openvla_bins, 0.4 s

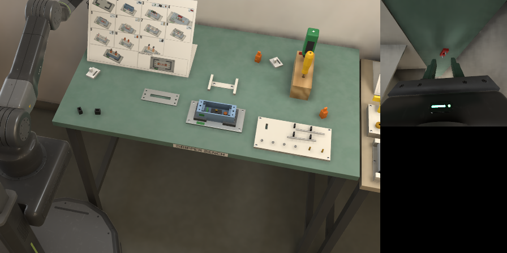R -262 -475 2079, 69 45 56, 4 -80 60, 36. Base. Camera 1432, 2 -60 -80

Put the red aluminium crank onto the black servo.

132 128 129 128 127 125 83 128 128 128
